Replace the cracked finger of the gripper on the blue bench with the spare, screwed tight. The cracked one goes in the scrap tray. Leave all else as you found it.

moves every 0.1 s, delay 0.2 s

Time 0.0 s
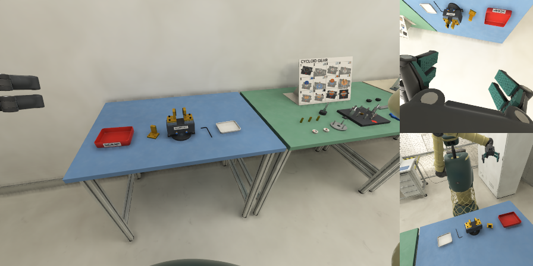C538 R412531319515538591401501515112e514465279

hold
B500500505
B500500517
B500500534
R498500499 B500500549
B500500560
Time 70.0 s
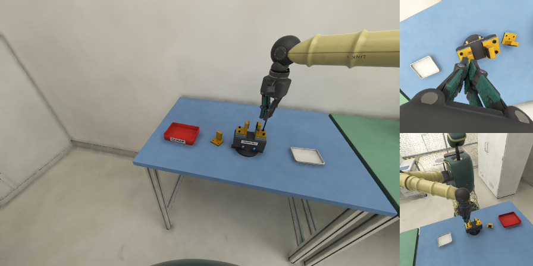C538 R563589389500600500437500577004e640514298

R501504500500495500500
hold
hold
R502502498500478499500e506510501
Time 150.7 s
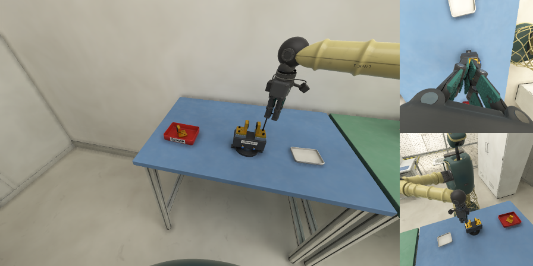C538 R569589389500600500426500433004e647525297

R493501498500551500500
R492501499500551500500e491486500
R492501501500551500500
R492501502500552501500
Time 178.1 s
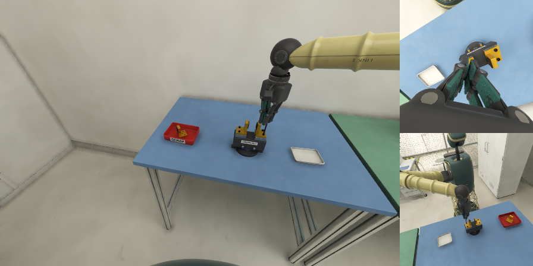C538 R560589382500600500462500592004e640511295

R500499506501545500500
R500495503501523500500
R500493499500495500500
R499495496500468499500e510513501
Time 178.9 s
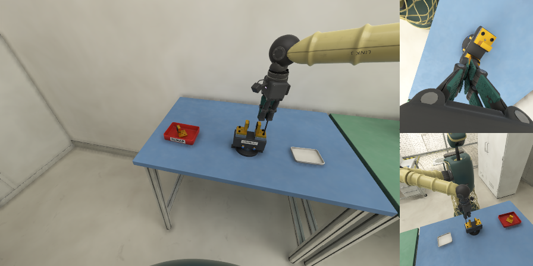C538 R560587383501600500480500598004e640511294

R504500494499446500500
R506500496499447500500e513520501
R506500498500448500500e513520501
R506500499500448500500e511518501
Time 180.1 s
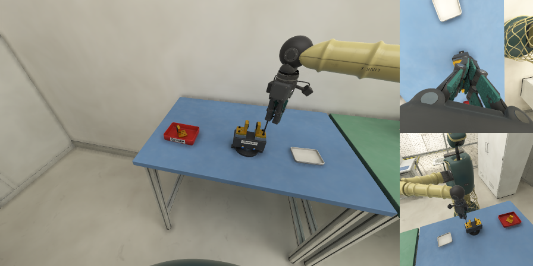C538 R567587381500600500446500416004e651531296

R500500507500448500500e500510507
R498500507500449499500e499510508
R497499506500449499500
R496500506500449500500
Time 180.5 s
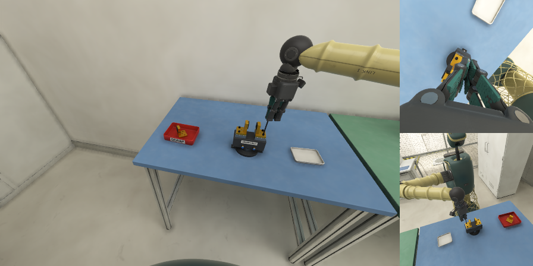C538 R568588385500600500520500402004e651536299

R496501504500462500500
R498502502500482500500
R499503500500498500500
R500504499500506500500
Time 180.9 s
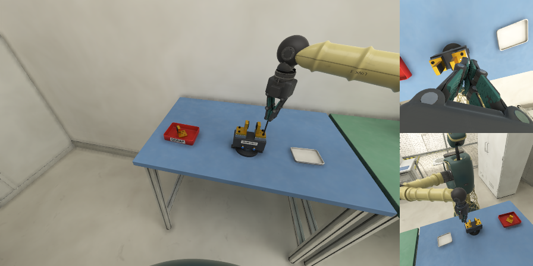C538 R567588387500600500573500432004e651539301

R500503499500506500500
hold
hold
R501501497500522500500
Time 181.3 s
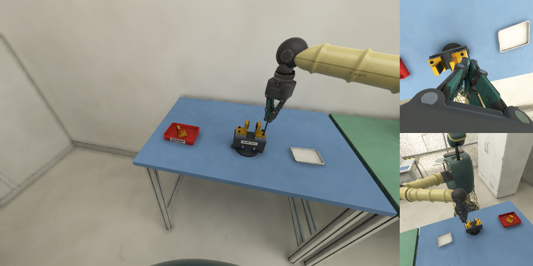C538 R567589387500600500570500428004e651539301

R503501495500543500500
R503501493500551500500e503495492
R501501493500551500500e502495493
R500501493500551500500e501493494
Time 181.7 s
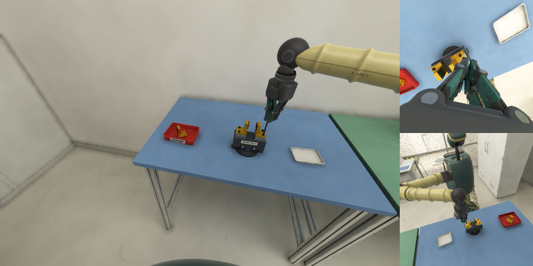C538 R568589385500600500536500407004e652537299

R498501493500551500500
R497501493500552500500
R496501494500551500500
R495501495499551500500
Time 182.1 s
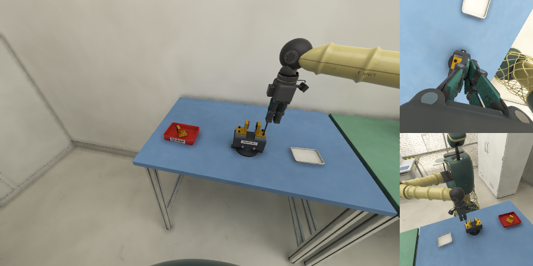C538 R568589382500600501460500408004e652532296

R493501496499551500500
R493501497500552500500e495489499
R492501498500551500500
R492501500500551501500
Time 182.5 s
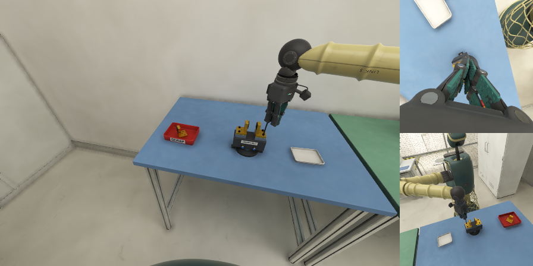C538 R565589380500600500408500462004e650527295

R492501501500551500500
R493501502500552500500
R493501504500552500500e490486501
R494501505500553501500e490487502
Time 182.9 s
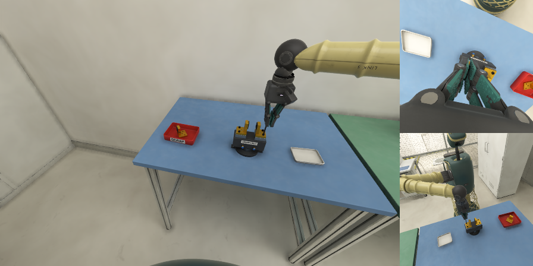C538 R562589380501600500407500537004e645519295

R495501506500554500500e488484501
R496501507500554500500e487482500
R498501507501554500500e487482500
R499501508501555500500e486481499
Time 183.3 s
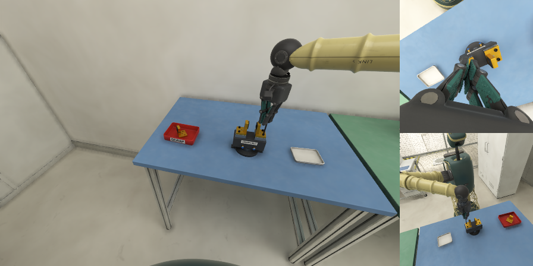C538 R560589382500600500462500592004e640513295

R501499507500545500500e488484499
R500495503500522499500
R500493499501494499500
R499494495501468499500
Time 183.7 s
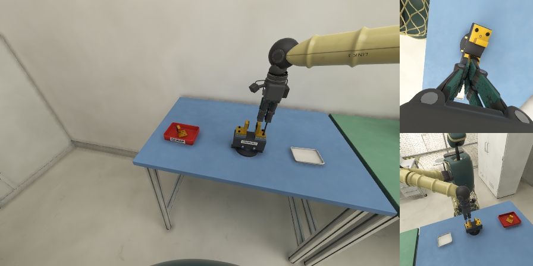C538 R560589385499600499530501595004e636507295

R499498493500452500500
R501501493499446500500e516522501
R502501493499446500500
R504500494500447500500
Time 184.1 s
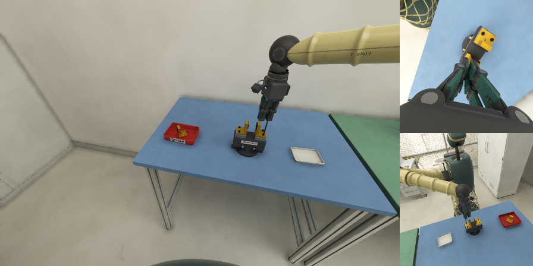C538 R560588383500600500480500598004e640512295

R504499494500448500500
R505500495500448500500
R506500497500448500500e511518501
R507500499500449500500e510519502
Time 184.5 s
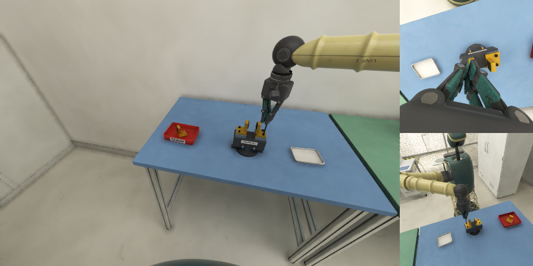C538 R562587380500600500416500554004e646519294

R507500500500448499500e509517501
R506500501500448499500
R506500502499449500500
R505500503499450500500
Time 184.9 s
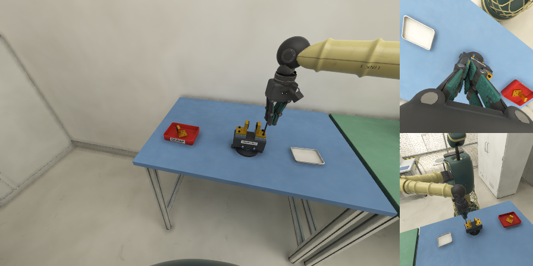C538 R565588380500600501402500479004e650527295

R504500504500451500500
R503499505500451500500e503513505
R503500506500450500500e502514506
R502501507500451500500e501511506
